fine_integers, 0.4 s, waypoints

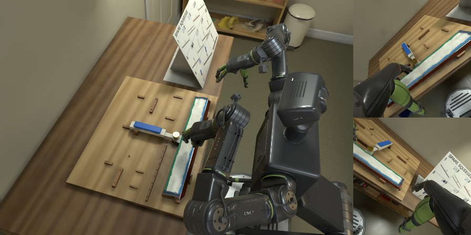R 257 -232 132, 0 1 -100, 100 0 0, 96, tips 15 -12 123, 24 106 124, 6 106 125, -10 40 66, -21 39 59. L 311 75 108, -13 1 -99, -99 8 13, 96, tips 15 11 123, 24 -105 124, 6 -106 126, -10 -40 66, -21 -39 60. Base. Camera 289 621 945, 13 -59 -79, -96 -27 4
25731,-23203,13215,-22191,-22161,-162,9600,1492,-1192,12304,2389,10562,12435,624,10631,12542,-972,3973,6589,-2094,3864,5921,31071,7492,10809,20729,-22397,-1498,9600,1495,1138,12323,2360,-10522,12408,643,-10602,12557,-998,-4016,6610,-2142,-3928,5981,0,0,0

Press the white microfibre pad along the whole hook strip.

25736,-23221,13184,-22194,-22158,-165,9600,1483,-1207,12341,2374,10506,12444,618,10652,12538,-978,3986,6666,-2073,3858,5922,28491,16752,12587,21539,-22346,-689,9600,1501,1181,12352,2352,-10589,12500,634,-10637,12576,-1004,-4014,6616,-2114,-3938,5985,6,-5,-3
